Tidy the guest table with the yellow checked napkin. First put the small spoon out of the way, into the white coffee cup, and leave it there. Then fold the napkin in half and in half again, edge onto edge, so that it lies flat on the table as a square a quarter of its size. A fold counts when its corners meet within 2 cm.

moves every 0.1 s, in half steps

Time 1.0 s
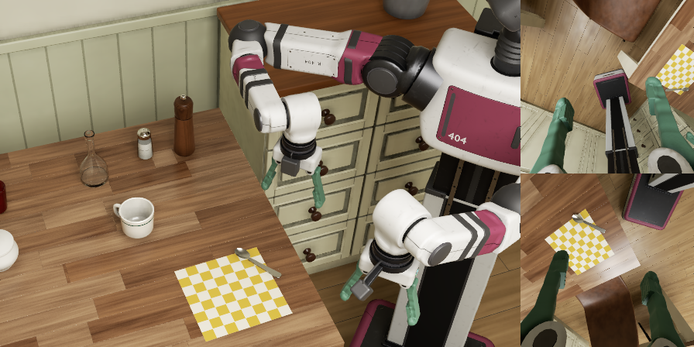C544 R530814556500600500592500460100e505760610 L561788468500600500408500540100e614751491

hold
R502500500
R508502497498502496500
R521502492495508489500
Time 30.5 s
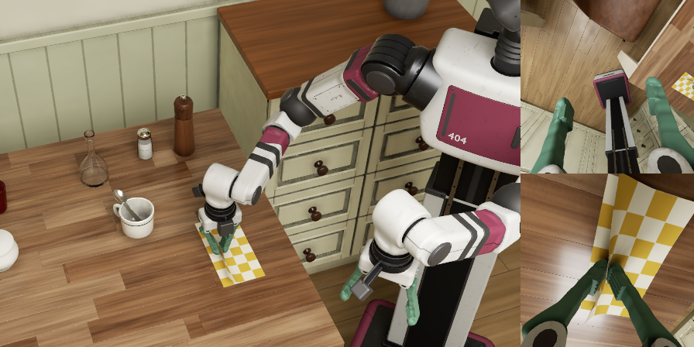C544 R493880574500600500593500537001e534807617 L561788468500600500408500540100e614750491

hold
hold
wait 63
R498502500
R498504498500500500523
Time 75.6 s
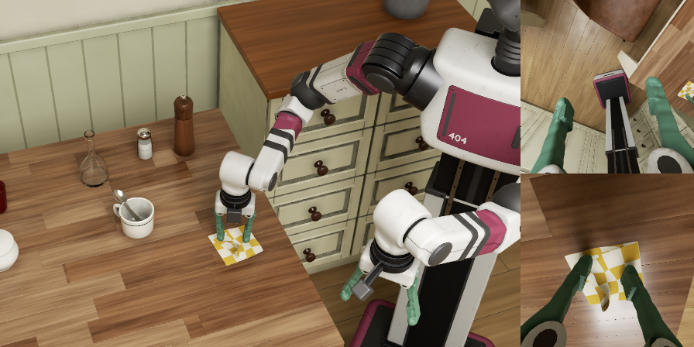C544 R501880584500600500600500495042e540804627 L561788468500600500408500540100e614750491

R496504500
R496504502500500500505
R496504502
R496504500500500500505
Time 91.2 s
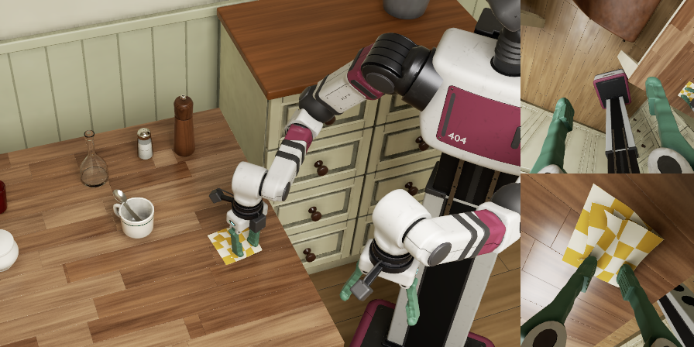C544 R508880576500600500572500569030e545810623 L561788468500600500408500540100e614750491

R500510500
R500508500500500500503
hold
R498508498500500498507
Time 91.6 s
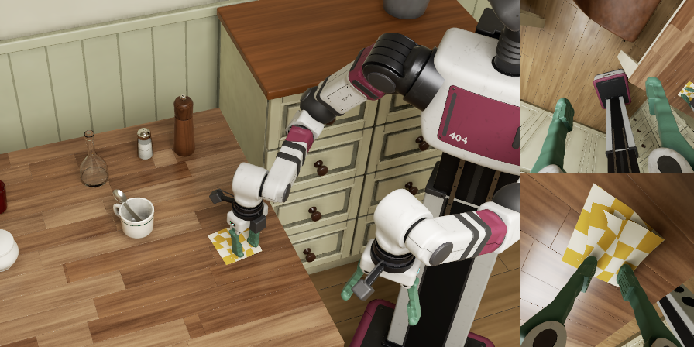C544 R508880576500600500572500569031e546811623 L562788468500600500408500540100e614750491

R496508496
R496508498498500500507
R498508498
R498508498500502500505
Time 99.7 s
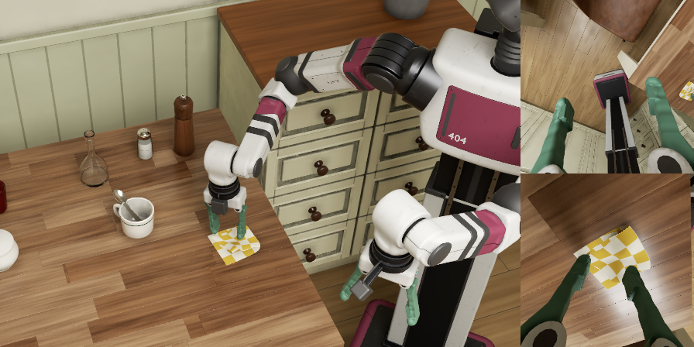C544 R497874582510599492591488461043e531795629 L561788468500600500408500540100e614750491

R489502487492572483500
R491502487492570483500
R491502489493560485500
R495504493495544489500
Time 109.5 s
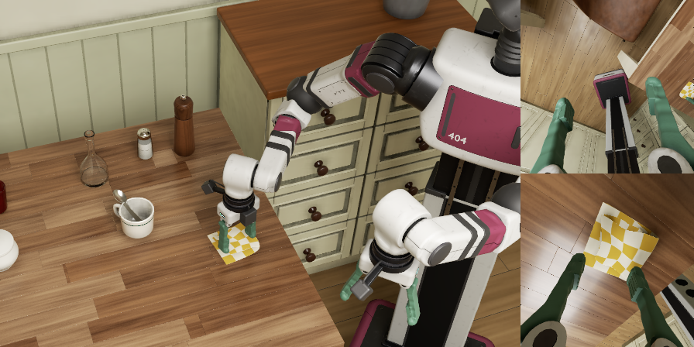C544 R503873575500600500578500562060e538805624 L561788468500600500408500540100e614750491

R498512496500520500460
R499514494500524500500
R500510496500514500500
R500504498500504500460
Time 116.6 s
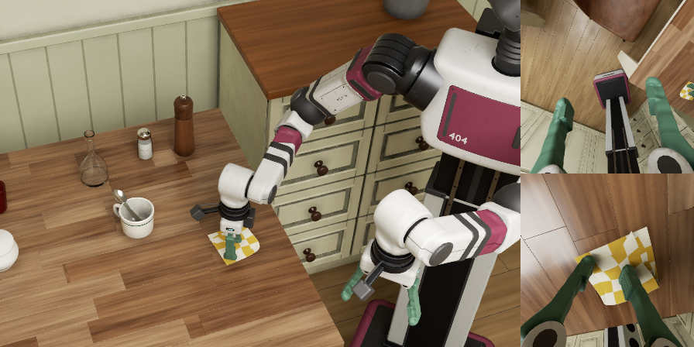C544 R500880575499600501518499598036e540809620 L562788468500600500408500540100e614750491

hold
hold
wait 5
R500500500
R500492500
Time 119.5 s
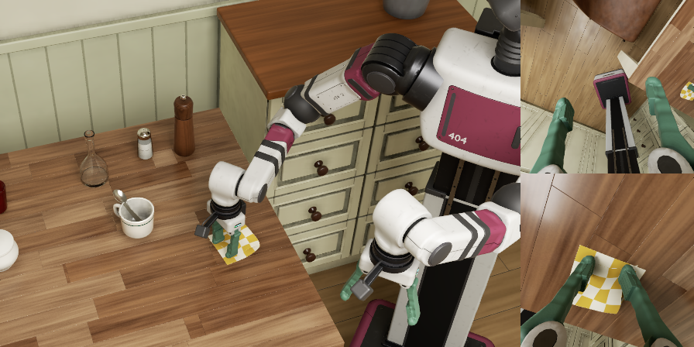C544 R496880576500600500439500579035e537807619 L561788468500600500408500540100e614750491

hold
R500508500
R500508500500502500506
hold
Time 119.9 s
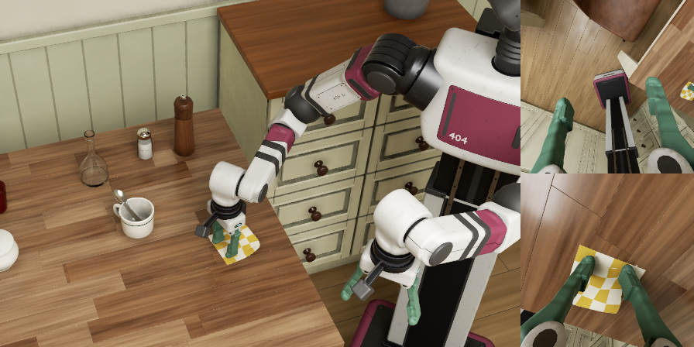C544 R496880576500600500439500579035e537807619 L562788468500600500408500540100e614750491

hold
hold
hold
hold
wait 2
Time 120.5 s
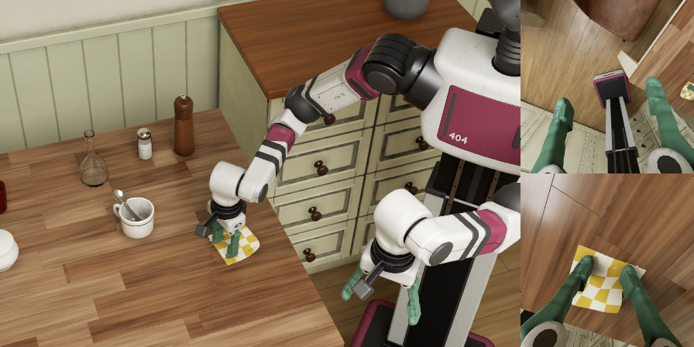C544 R496880576500600500439500579040e537807619 L562788468500600500408500540100e614750491

R500508500498500500505
hold
R500508502500500500505
hold
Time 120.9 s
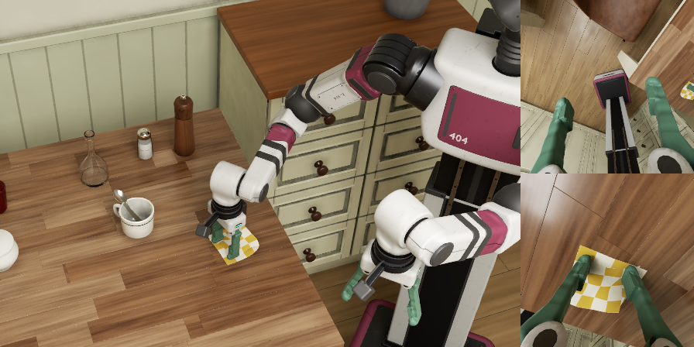C544 R496880576500600500439500579046e537807619 L562788468500600500408500540100e614750491

R498508504500500498505
hold
R498508504500502500504
hold
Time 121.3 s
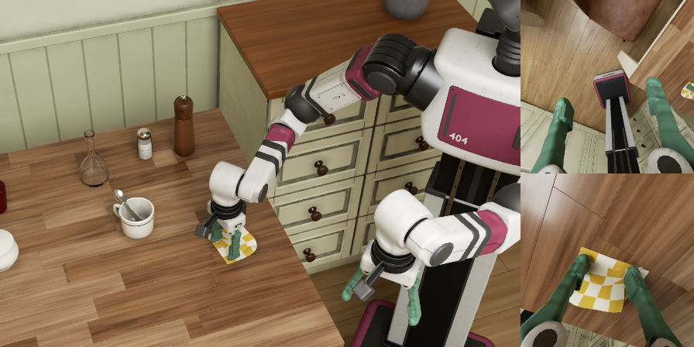C544 R496880576500600500439500579052e537807619 L562788468500600500408500540100e614750491

R500508504500500500505
hold
hold
hold
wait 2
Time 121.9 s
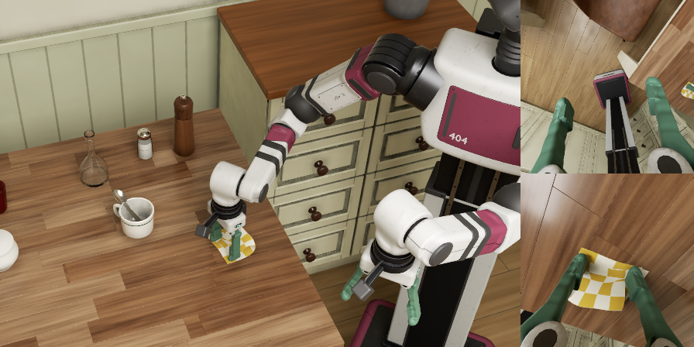C544 R496880576499600500439500579056e537807619 L562788468500600500408500540100e614750491

hold
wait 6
R500500502
R500492502
R498478502
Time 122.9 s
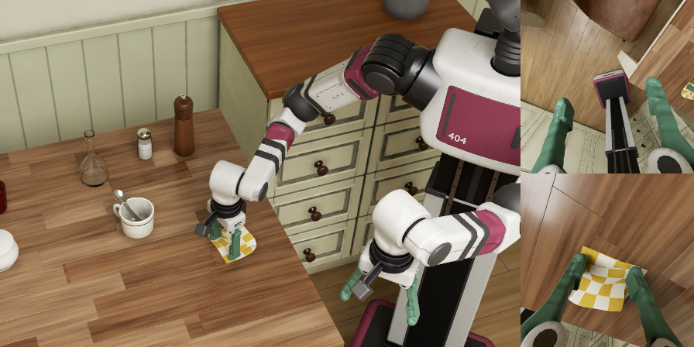C544 R496879576500600500439500579057e537807620 L561788468500600500408500540100e614750491

R500466502
R502460500
R502462500
R502478500
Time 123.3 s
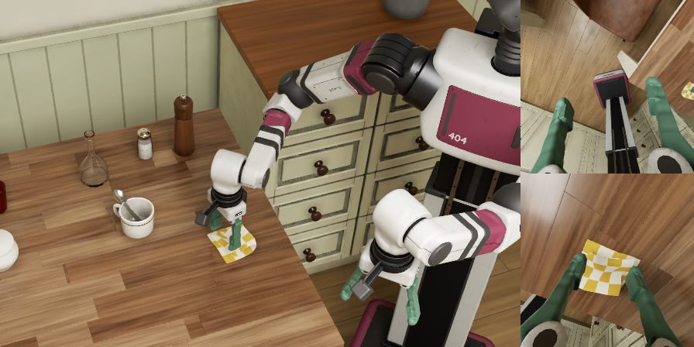C544 R496871577499600500439500579057e533801624 L561788468500600500408500540100e614750491

hold
hold
hold
R500500498500508500460
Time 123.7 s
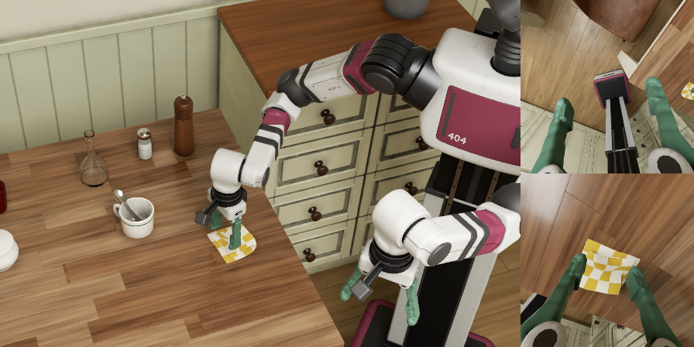C544 R496871577500600500440500580057e533800625 L561788468500600500408500540100e614750491

R502500498500520500460
R506504499500538500460
R510506499500554500500
R512506497500566500500
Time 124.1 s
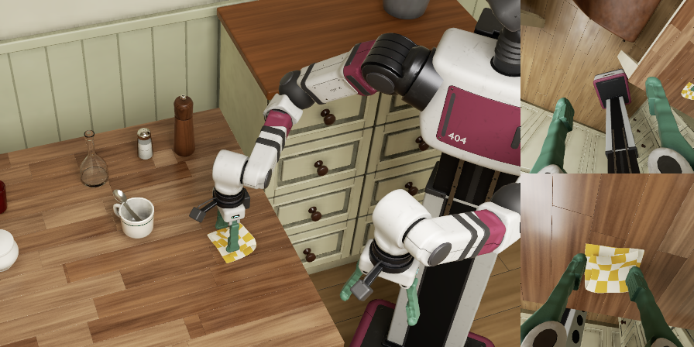C544 R498872576500600500470500595057e534802624 L561788468500600500408500540100e614750491

R514506497500574500500
R514506495500578500500
R514506495500580500463
R513506495500578500500
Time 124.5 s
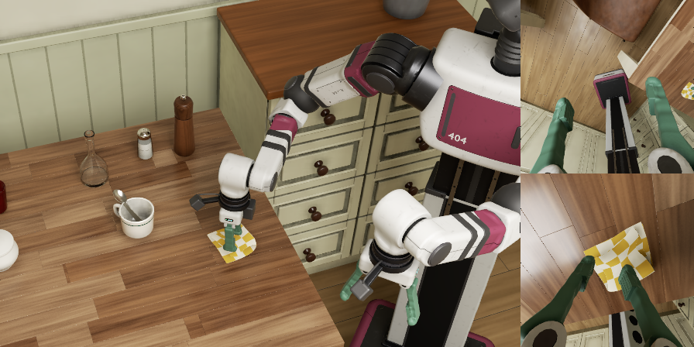C544 R501873575500600500529500596031e536804624 L561788468500600500408500540100e614750491

R514508497500576498500
R512508497500570498500
R510504497502562500500
R508502499502544500500
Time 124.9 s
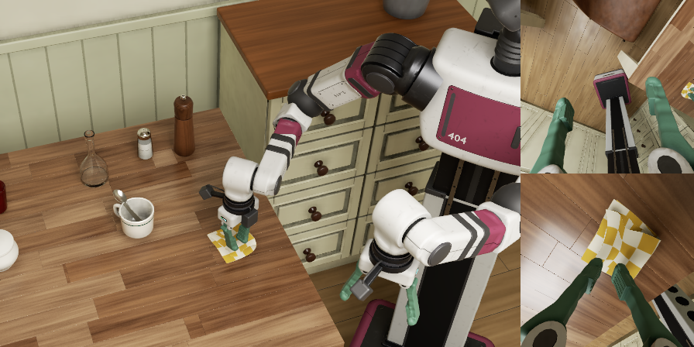C544 R503874575501600500569499573015e539806623 L561788468500600500408500540100e614750491

R504504498500526500500
R502512500500512500500
R500520500
R500522500
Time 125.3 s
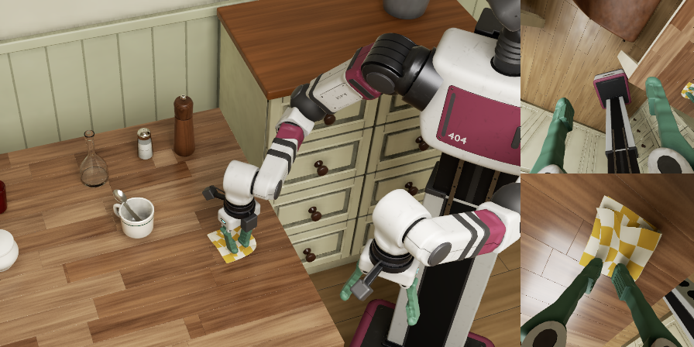C544 R503878574501600501577499564015e540808622 L561788468500600500408500540100e614750491

R500520500
R502518500
R502516500
R500510500
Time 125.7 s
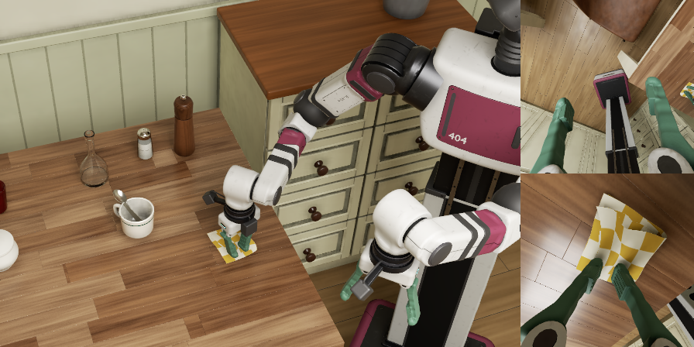C544 R504881574500600501577499564015e542810620 L562788468500600500408500540100e614750491

R500508500500500500503
hold
R500508500498500500506
R500508500
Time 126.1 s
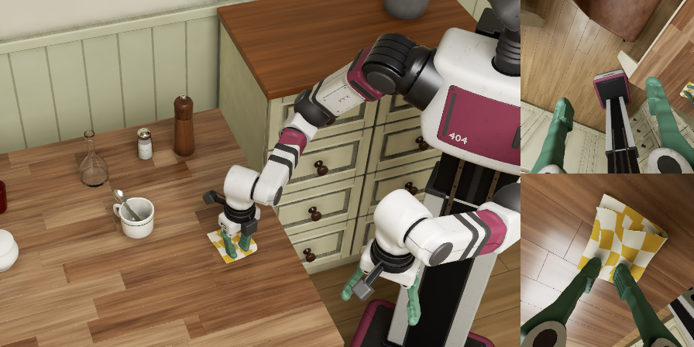C544 R503881574499600500577500564019e542810620 L562788468500600500408500540100e614750491

R502508500500500498506
R502508502
R502508502500502498505
hold
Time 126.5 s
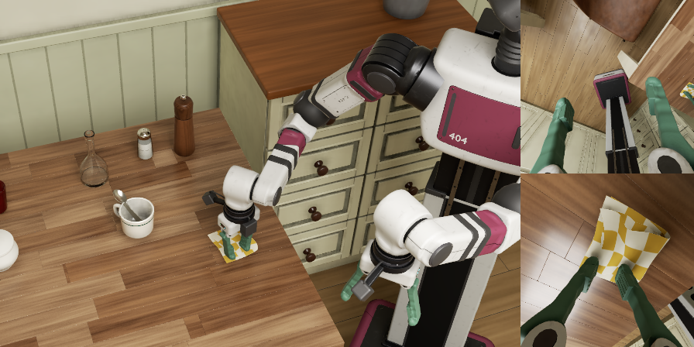C544 R503880574500600500577500564026e542810620 L562788468500600500408500540100e614750491

R502508502500500500505
hold
R502508502498500498505
hold
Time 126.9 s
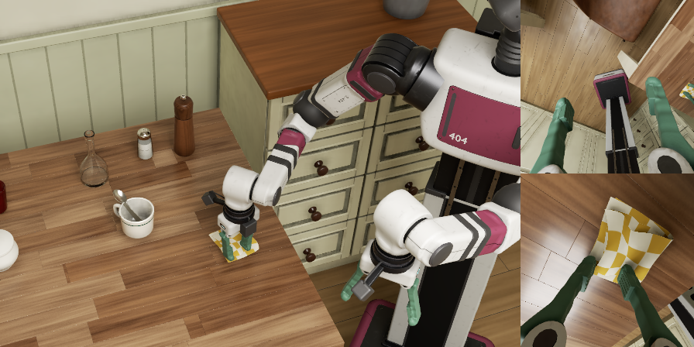C544 R503880574500600500577500564033e542810619 L562788468500600500408500540100e614750491

hold
R502508504
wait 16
R502506504
R502500504
R502492504
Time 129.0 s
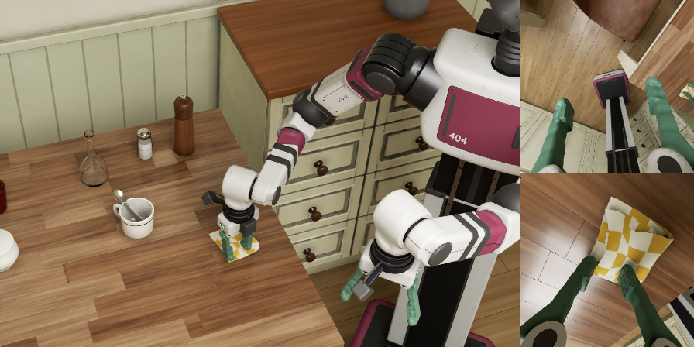C544 R503880574501600500577499564034e542810620 L561788468500600500408500540100e614750491

R500478502
R500466500
R502462500
R502464500
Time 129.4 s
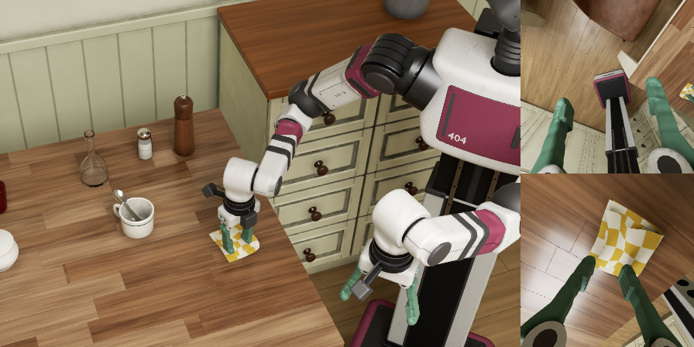C544 R503874574500600500577500564034e539806624 L561788468500600500408500540100e614750491

R500478500
R500492500
hold
hold
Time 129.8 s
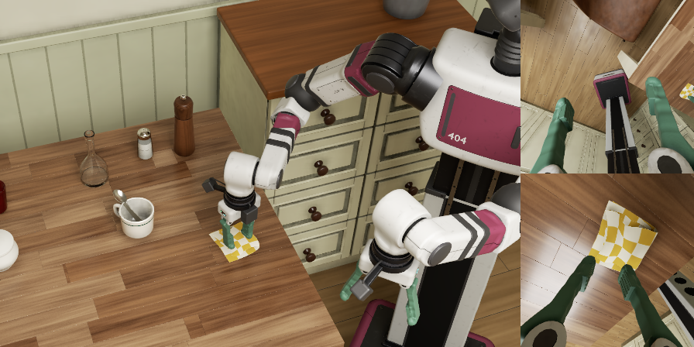C544 R503871574501600500577500564034e537804625 L561788468500600500408500540100e614750491

R500488502500500500540
R498470504500500500540
R495452508500500500540
R493438509500500500540
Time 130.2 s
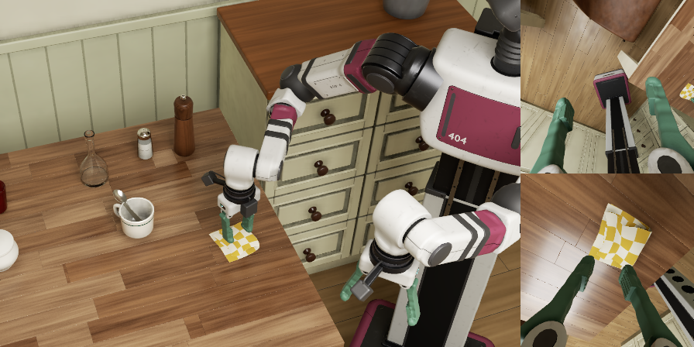C544 R503864575500600500577500564040e533798628 L561788468500600500408500540100e614750491

R493432511500500500540
R495434510500500500540
R497448508500500500540
R500464504500500498534
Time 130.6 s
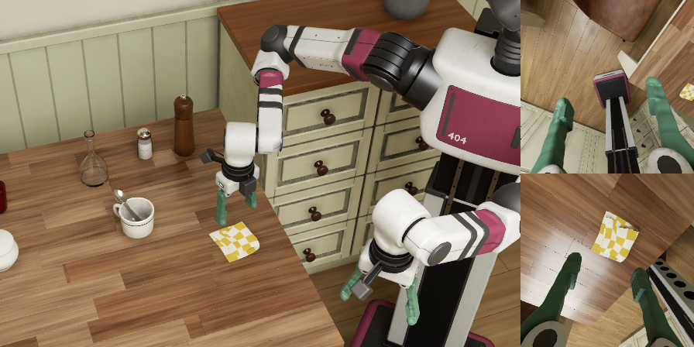C544 R502851577499600500577500564075e521775633 L561788468500600500408500540100e614750491

R500482502
hold
hold
hold
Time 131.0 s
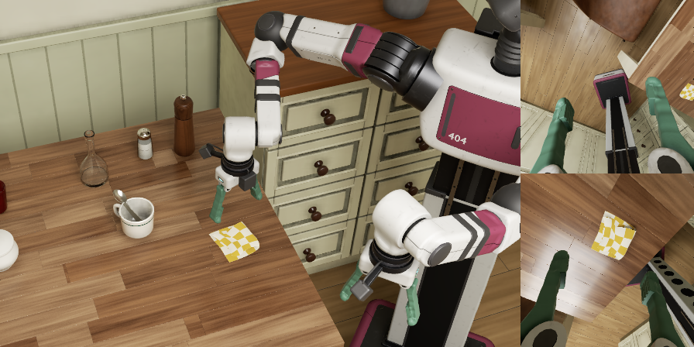C544 R501848578501600500577500564100e519769632 L561788468500600500408500540100e614750491

hold
hold
hold
hold
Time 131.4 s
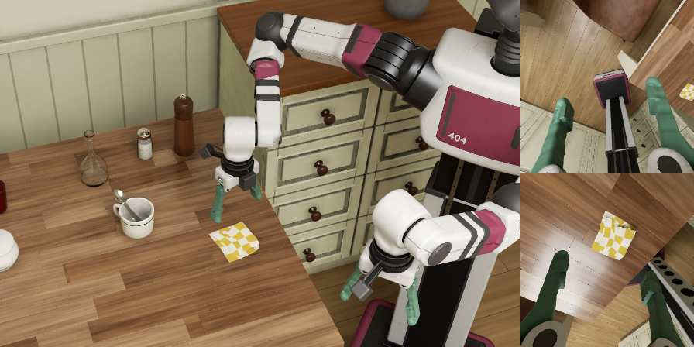C544 R501848578501600500577500564100e519769632 L561788468500600500408500540100e614750491

hold
hold
hold
hold
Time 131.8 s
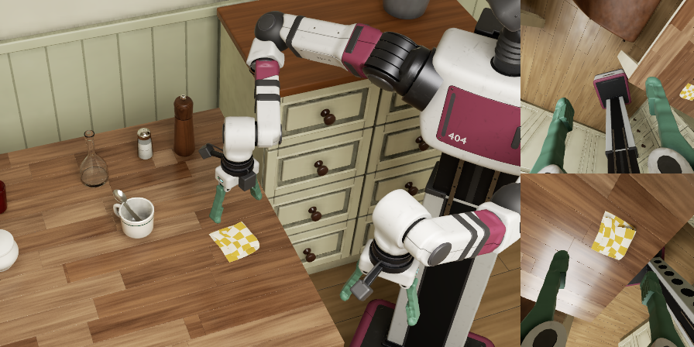C544 R501848578501600500577500564100e519769632 L561788468500600500408500540100e614750491

done
